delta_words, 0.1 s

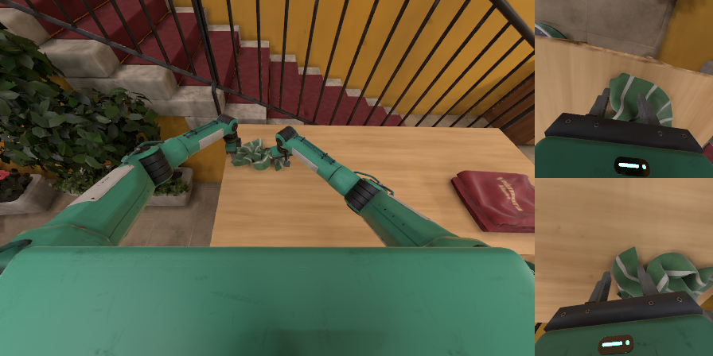R 69 732 573, -5 98 19, -96 0 -26, 49. L -171 732 607, 1 100 0, -1 0 100, 50. Base. Head 0 57. Camera 1607, 0 84 54, 100 0 0

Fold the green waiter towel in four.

R near 1 L left 1 up 1 B500500500 E500500
